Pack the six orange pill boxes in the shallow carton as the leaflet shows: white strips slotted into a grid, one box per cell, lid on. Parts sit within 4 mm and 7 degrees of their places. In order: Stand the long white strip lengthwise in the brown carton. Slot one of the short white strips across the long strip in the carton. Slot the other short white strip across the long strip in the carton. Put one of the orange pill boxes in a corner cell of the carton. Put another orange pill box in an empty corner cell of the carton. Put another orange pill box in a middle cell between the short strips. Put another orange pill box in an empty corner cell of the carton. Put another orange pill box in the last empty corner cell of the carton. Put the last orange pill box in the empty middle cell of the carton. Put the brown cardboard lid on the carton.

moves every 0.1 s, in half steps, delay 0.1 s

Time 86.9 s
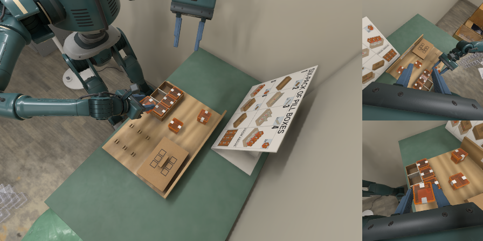C564 R481654346555566551568500427049e376611315 L510594352488577437402500519048e529603441

R516500528502538501500
R516500528502538501500
R517500529502538501500e523468500
R516500531500538500500e527486501
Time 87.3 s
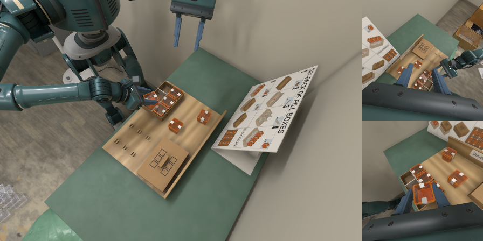C564 R485654353568567531542500409049e377603315 L510594352488577437402500519048e529602441

R516502531500538500500e534510502
R519502528500538500500
R518498525500538500500
R517500527500540500500
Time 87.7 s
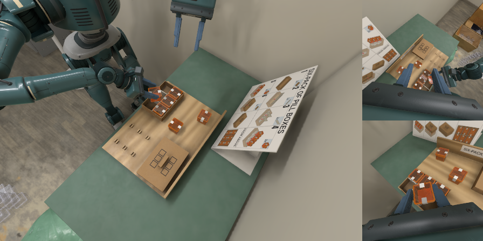C564 R488655359573567514519500402049e383605315 L510594352488577437402500519048e529602441

R519498528500540500500
R517498529500538500500e571518517
R519498528500538500500
R516500528500538500500
